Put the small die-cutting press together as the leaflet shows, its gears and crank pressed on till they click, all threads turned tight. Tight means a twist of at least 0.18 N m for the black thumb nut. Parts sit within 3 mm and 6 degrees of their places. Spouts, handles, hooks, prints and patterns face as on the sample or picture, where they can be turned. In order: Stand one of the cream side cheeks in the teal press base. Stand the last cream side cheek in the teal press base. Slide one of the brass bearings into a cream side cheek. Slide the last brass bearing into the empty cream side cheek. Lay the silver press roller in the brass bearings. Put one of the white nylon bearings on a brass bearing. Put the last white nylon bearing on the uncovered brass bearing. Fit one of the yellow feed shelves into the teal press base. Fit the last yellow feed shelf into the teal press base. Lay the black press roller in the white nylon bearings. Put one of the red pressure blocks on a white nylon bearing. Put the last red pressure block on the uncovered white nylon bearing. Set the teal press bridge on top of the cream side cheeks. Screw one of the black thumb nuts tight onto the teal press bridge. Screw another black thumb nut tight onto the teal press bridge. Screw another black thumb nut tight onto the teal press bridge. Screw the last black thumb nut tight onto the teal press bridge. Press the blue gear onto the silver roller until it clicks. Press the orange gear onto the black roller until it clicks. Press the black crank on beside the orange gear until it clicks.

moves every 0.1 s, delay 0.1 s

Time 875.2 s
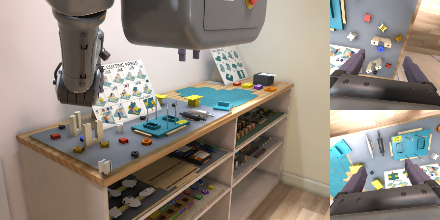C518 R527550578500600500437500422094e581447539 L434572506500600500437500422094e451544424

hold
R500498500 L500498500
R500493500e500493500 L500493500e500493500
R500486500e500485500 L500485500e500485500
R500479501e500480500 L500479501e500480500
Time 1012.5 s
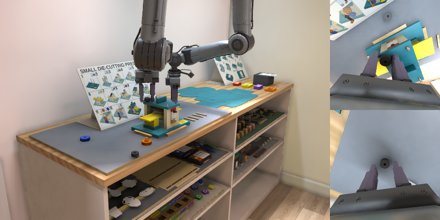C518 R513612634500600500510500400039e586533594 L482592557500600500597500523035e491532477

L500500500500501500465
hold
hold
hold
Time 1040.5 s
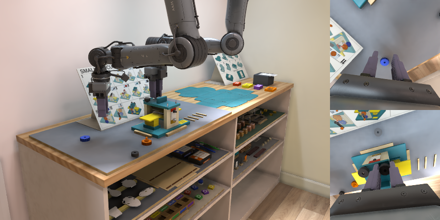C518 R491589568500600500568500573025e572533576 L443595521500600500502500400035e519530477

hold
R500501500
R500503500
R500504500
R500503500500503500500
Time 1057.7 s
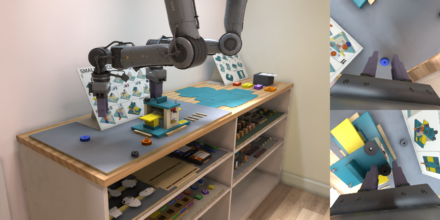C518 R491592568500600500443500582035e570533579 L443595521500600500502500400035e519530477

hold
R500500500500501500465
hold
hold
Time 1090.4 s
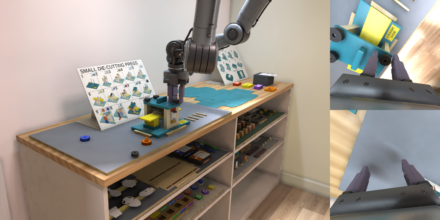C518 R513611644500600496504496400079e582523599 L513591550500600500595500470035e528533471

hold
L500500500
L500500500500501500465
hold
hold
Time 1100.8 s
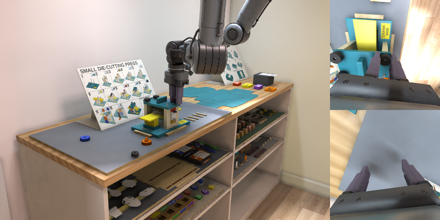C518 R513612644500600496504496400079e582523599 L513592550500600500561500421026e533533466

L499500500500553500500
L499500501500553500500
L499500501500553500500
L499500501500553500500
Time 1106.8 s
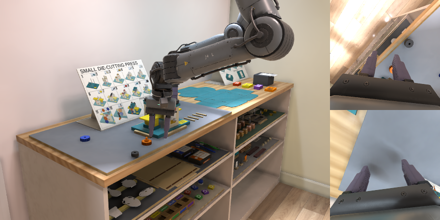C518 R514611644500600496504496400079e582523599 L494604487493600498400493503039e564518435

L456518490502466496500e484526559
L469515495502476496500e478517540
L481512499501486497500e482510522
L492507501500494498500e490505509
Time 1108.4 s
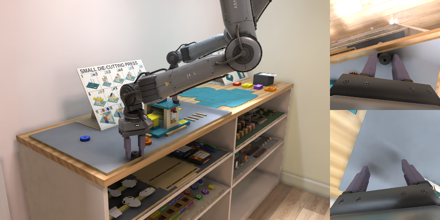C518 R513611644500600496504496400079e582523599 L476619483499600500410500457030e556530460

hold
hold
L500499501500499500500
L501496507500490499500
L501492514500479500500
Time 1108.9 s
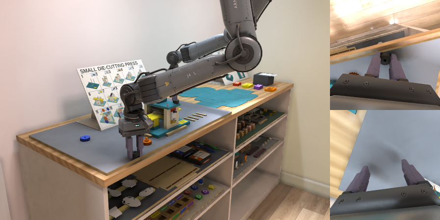C518 R513611644500600496504496400079e582523599 L476619483499600500410500456025e556530460

L502487523500468500500
L505483527500459500500
L506481530500455500500
L507482529500454500500
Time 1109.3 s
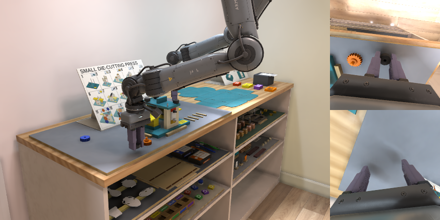C518 R513611644500600496504496400079e582523599 L477614492500600500439500421025e559530466

L508482528500454500500
L509482528500455500500
L510482528500454499500
L510482527500454499500
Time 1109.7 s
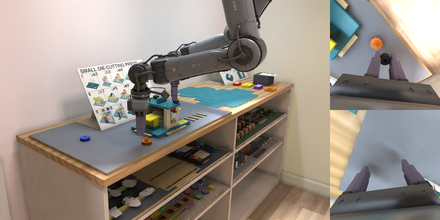C518 R513611644500600496504496400079e582523599 L481606505499600500504500400025e560530467

L511481526500454500500
L513482525500454500500
L514482525500454500500
L515482525500454499500
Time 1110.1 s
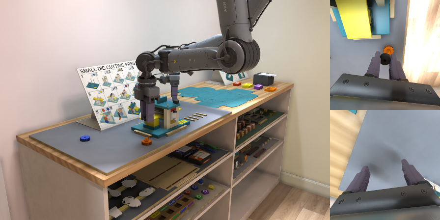C518 R513611644500600496504496400079e582523599 L485599515499600500561500421025e552531462

L516483524500454499500
L517484524500455499500
L517486522500456500500
L517487521501457500500e467497503
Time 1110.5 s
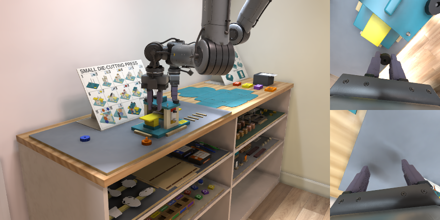C518 R513611644500600496504496400079e582523599 L493590527500600499599500486025e532532458

L519489521501457500500e481498505
L520492521500457499500e488499507
L517498517500465499500e497501508
L511505512500475500500e506503508
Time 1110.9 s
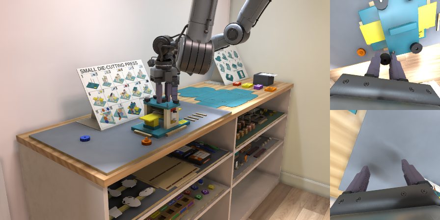C518 R513611644500600496504496400079e582523599 L500586535500600500591500542025e521531459

L506506506500487500500e507502506
L502502502501495500500e504501503
hold
L500500500
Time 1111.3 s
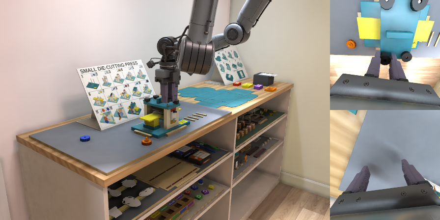C518 R513611644500600496504496400079e582523599 L504587540500600500573500568025e523532462

hold
L500502500
L500504499
L500506499
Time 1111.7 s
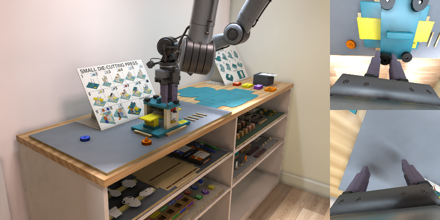C518 R513611644500600496504496400079e582523599 L504588540500600500573500569025e524532462

L500505499
L500503500
hold
hold
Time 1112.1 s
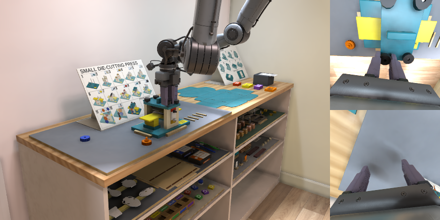C518 R513611644500600496504496400079e582523599 L504589539500600500573500568024e527532463

hold
L500501500
L500503500
L500504500
L500503500500504500500
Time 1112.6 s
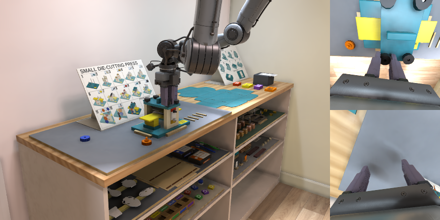C518 R513611644500600496504496400079e582523599 L504590539500600500573500568024e528532463

L500502500500523500500
L500502500500544500500
L500502500500554500500
L500502500500556500500
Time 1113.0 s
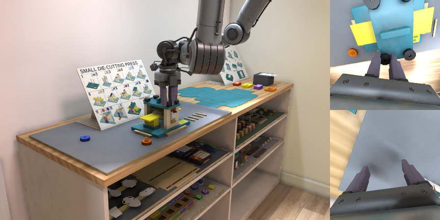C518 R513612644500600496504496400079e582523599 L504590539500600500591500540024e531532462

L500502500500556501500
L500502500500556500500
L500502500500555500500
L500502500500556500500
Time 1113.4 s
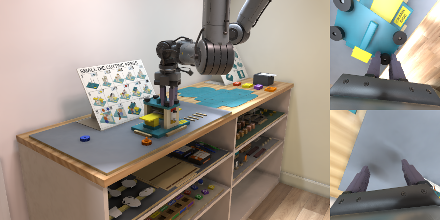C518 R513612644500600496504496400079e582523599 L504591539500600500591500459024e536532460

L500502500500556500500
L501502500500556500500
L501502500500556500500
L501502500500556500500
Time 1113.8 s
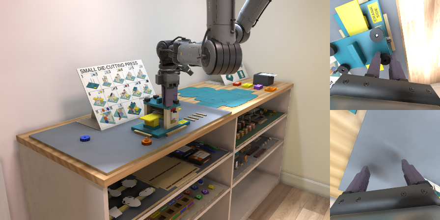C518 R513612644500600496504496400079e582523599 L504591539500600500541500409024e541532458

L501502500500556500500
L501502500500556500500
L501502500500556500500
L501502500500556500500
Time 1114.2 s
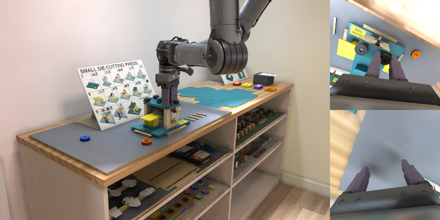C518 R513611644500600496504496400079e582523599 L504591539500600500450500413024e544532458

L501502500500556500500
L501502500500556500500
L501502500500556500500
L500502500500556500500
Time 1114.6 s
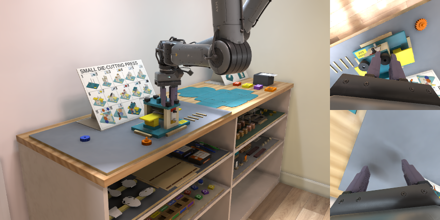C518 R513611644500600496504496400079e582523599 L504591539500600500402500479024e547532461

L500502500500556500500
L500502500500556500500
L500502500500556500500
L500502500500556500500
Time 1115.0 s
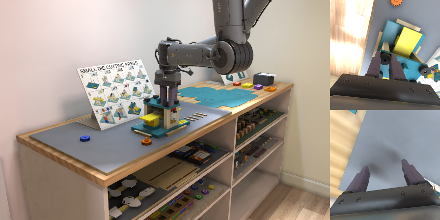C518 R513611644500600496504496400079e582523599 L504591539500600500419500559024e549532464

L500502500500556500500
L500502500500556500500e501501517
L500502500500556500500
L500502500500556500500e499501510
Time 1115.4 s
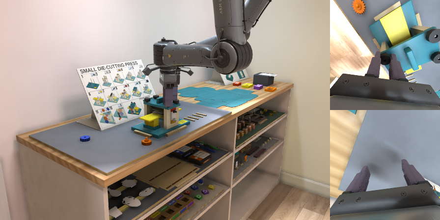C518 R513611644500600496504496400079e582523599 L504591539500600500489500599024e550532471

L500502500500556500500e498501502
L500502500500557500500e497500498
L500502500500556500500e497500497
L500502500500556500500e497501498
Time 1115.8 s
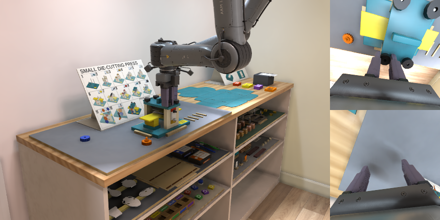C518 R513611644500600496504496400079e582523599 L504591539500600500567500574024e550532474

L500502500500556500500e498501501
L500502500500552500500
L500502500500533500500e497501501
hold
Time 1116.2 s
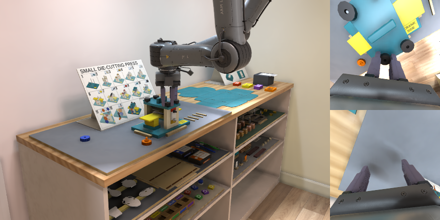C518 R513611644500600496504496400079e582523599 L504591539500600500599500511024e551532475

hold
hold
L501502500500501500511
hold
hold
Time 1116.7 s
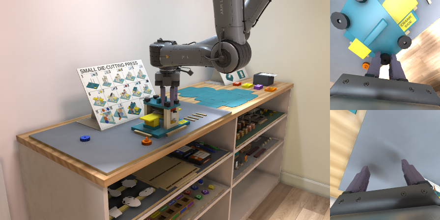C518 R513611644500600496504496400079e582523599 L504591539500600500600500492024e551532475

hold
L500502500
hold
L499500500500488500500
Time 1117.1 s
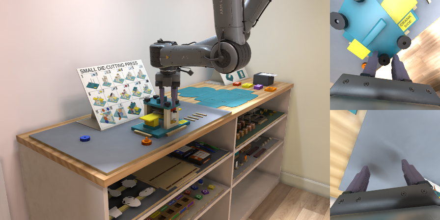C518 R513611644500600496504496400079e582523599 L504591539500600500600500491035e550533474

L500500500500467500500
L500500500500452500500
L500500500500448500500
L501500500500447500500
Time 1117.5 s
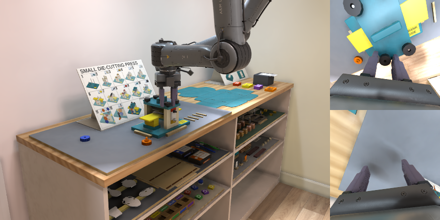C518 R513611644500600496504496400079e582523599 L504591539500600500594500534035e550533471

L500500500500447500500
L500500500500448500500
L500500500500448500500
L500500500500448501500
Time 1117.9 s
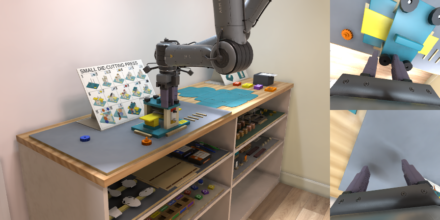C518 R513611644500600496504496400079e582523599 L504591539501600500541500591035e549532466

L500500500500448501500
L500500500500448500500
L500500500500448500500
L500500500500448500500
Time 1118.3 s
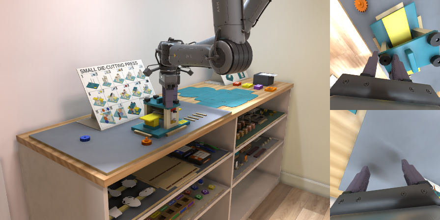C518 R513611644500600496504496400079e582523599 L504591539500600500463500593035e547532461

L500500500500447500500
L500500500500447500500
L499500500500448500500
L499500500500448500500
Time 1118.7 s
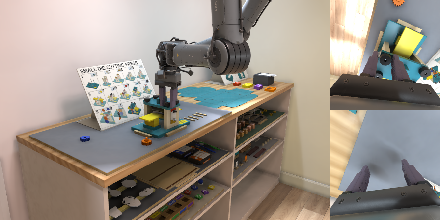C518 R513611644500600496504496400079e582523599 L504591539500600500412500547035e545532459

L500500500500448500500
L500500500500447500500
L500500500500447500500
L500500500500448500500
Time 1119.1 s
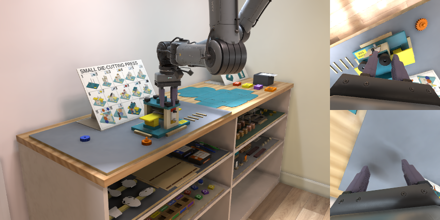C518 R513611644500600496504496400079e582523599 L504591539500600500408500460035e542532458

L500500500500448500500
L500500500500448500500
L500500500500448500500
L500500500500448500500e487502507
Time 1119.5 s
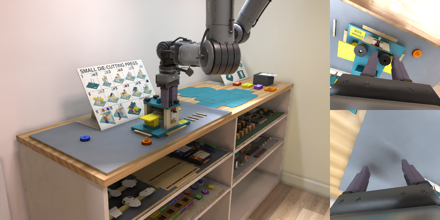C518 R513611644500600496504496400079e582523599 L504591539500600500465500406035e539532459

L500500500500448500500
L500500500500448500500
L500500500500447499500
L500500500500448499500
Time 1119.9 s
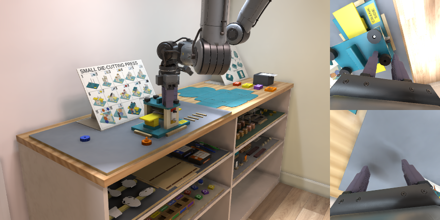C518 R513611645500600496504496400079e582523599 L504591539500600500533500406035e534532462

L500500500500448500500e492500503
L500501499499448500500e496500500
L500500500500448500500e499500500
L500500501500447500500e499500500
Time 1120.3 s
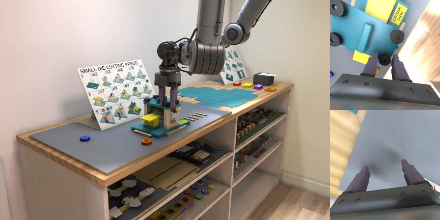C518 R513611644500600496504496400079e582523599 L504591539500600500594500467035e531533463

L500500501500447500500e499500500
L500500500500459500500
L500500500500481500500e501500500
L500500500
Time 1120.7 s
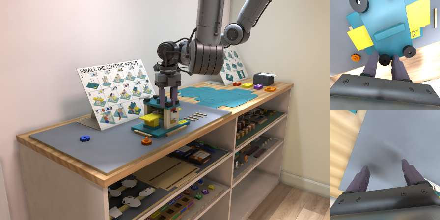C518 R513611644500600496504496400079e582523599 L504591539500600500592500539035e530533464

L500500500500500500500
hold
L500500500500500500465
hold
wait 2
